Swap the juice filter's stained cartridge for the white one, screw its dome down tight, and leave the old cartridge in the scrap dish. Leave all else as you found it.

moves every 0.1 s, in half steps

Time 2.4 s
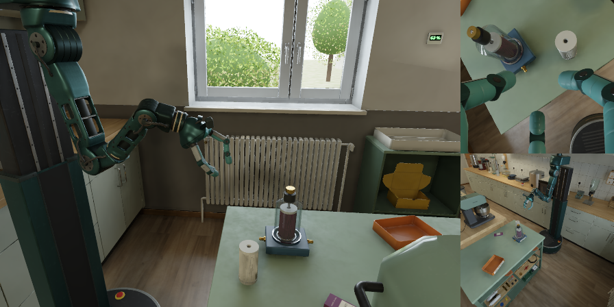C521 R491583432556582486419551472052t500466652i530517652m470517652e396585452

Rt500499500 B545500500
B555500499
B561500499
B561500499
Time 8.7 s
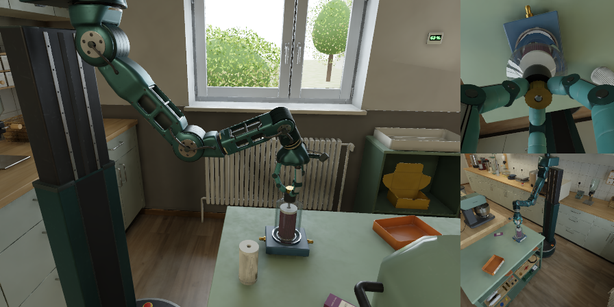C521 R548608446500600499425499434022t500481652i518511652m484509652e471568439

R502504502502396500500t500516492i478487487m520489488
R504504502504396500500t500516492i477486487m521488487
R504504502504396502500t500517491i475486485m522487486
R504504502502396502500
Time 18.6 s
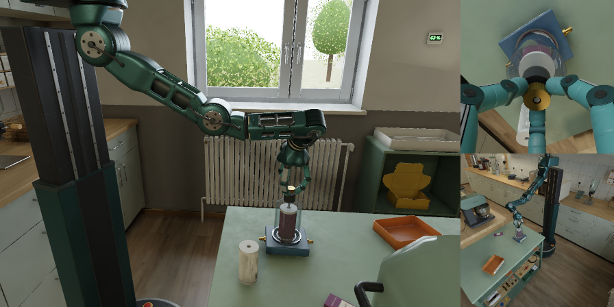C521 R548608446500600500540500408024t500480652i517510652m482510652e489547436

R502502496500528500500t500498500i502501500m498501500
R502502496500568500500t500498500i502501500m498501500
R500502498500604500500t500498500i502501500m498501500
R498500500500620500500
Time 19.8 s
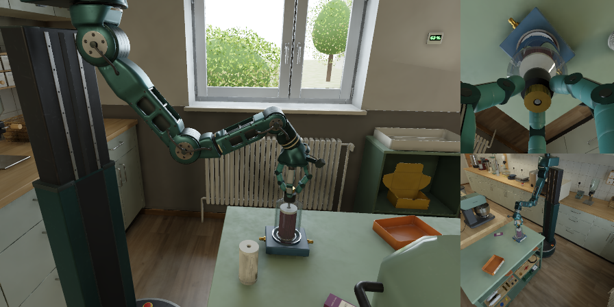C521 R548609445500600500402501481031t500476652i521512652m479512652e468571442

Rt500499500
Rt500505500i497498500m503498500
Rt500504500i496498500
Rt500505500m504498500
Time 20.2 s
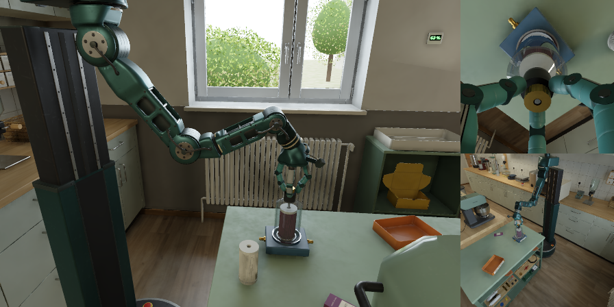C521 R548609445500600500402501480029t500478652i520512652m479512652e468571442

Rt500502499m502499499
Rt500510496i489494494m512493494
Rt500513494i485491491m516491491
R500500500500482500500t500509496i488493494m513493494
R498502500498436500500t500510495i486492492m516491492
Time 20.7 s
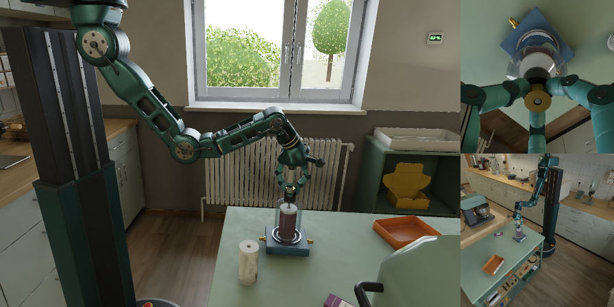C521 R548609445500600500403500476023t500482652i517510651m481511652e468571442

R498502500500394500500t500513494i483490491m518489491
R498502498500376502500t500515493i481489489m520488489
R500502498500372502500t500517491i478488486m523487486
R500502498502372500500t500519490i476486484m525486484
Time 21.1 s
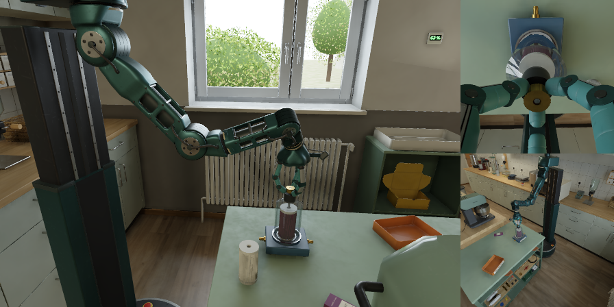C521 R548609446500600499450499414022t500482651i516509651m482511652e475564437

R500502496502372500500
R500502496502372502500
R500500496502392502500
R500500498502436502500
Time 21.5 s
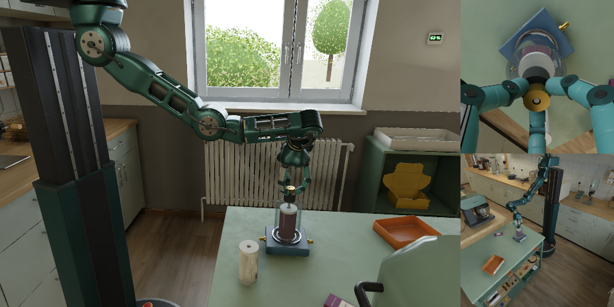C521 R548609446501600500532500405023t500481651i517510652m482511652e488549435

hold
hold
hold
R500500496500502500500t500512495i485491492m516491492
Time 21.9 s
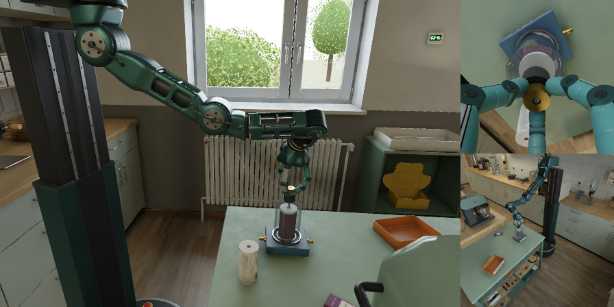C521 R548608446500600500541500409023t500481651i517510652m482511652e490547436

R500500496500504500500t500502499i497498499m503498499
R500500496500508500500t500499500i501500500m499500500
R500500496500520500500t500499500i502501500m498501500
R500502496500558500500t500498500i502501500m498501500
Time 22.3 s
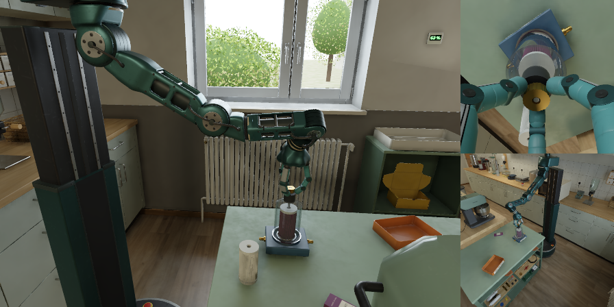C521 R548608446500600500535500406026t500479652i518510652m481511652e489549435

R500502496500596500500i502501500m498501500
R498502498500616500500t500500499m499500500
R500500500500620500500
R500502502500622500500
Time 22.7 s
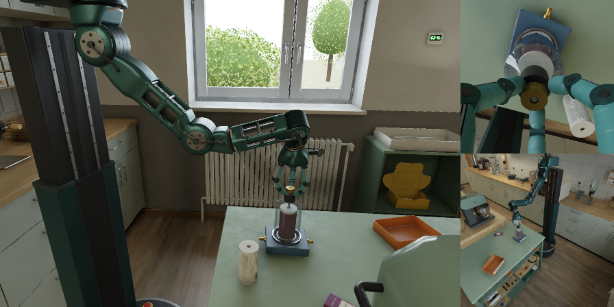C521 R548608445500600500461500408030t500476652i520511652m479512652e477563436

R500502502500622500500
R498500502500622500500
R500498502498612498500
R500500502498572498500
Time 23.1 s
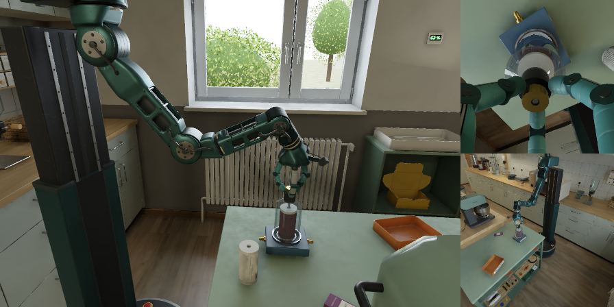C521 R548608445500600500405500468029t500477651i520511652m479512652e468570441

R502500502500530498500i501500500
Rt500499500
Rt500498500i502501500m499500500
Rt500500501i499499501m501499501
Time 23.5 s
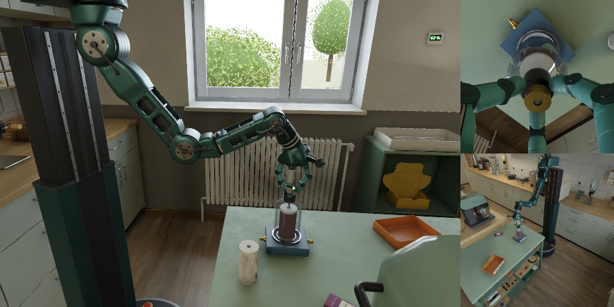C521 R549608445501600500402501481031t500476651i520512652m479512652e468571442

R498500500t500503501i497498501m503498501
Ri496498500
Rt500502500i499499499
Rt500504498i493496496m507496496
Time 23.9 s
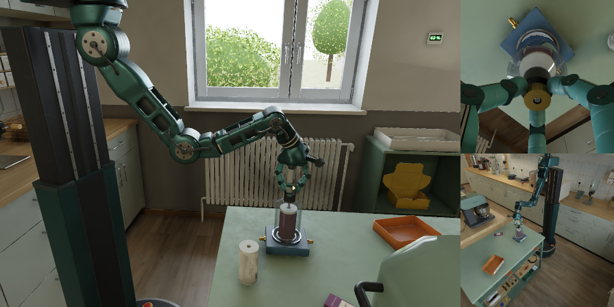C521 R548608446501600500402501480026t500479652i518510653m481511653e468571442

Rt500510495i485491492m515491491
Rt500517491i478487486m523487485
Ri478487486m523487486
R500500500498492500500t500517491i476486484m525485484
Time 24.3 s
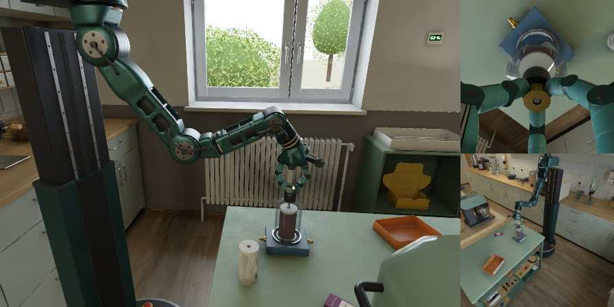C521 R548608445500600500402500481022t500481651i517510651m482510652e468571442

R500500498498450500500
R500500498500404500500
R500502498502378500500
R500500498502372500500
